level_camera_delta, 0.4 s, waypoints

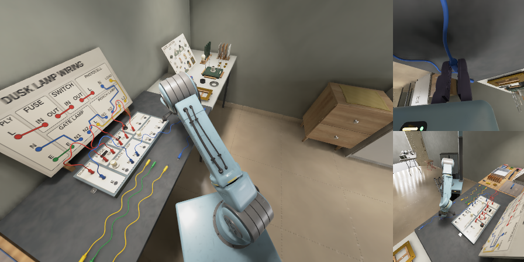R -90 632 640, 24 95 19, -63 0 78, 12. Base. Camera 677, 0 76 65, 100 0 0

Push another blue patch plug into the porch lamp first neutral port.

R473339478469511543488 B500500500
